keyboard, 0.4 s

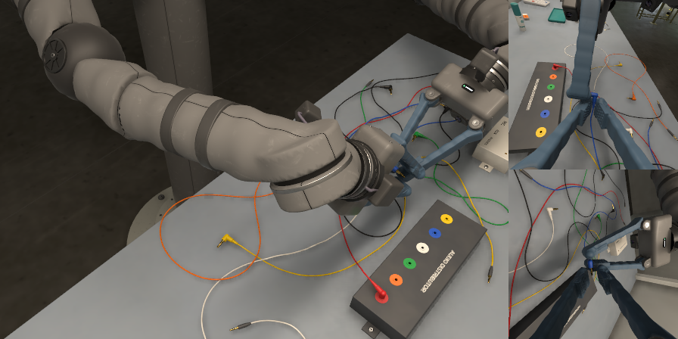R 207 490 417, 63 63 47, 51 -78 37, 14. L 209 506 450, -68 53 -50, -59 0 81, 5. Camera 594, 0 75 66, 100 0 0

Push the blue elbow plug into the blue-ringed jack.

R> x14 L> f1 z15
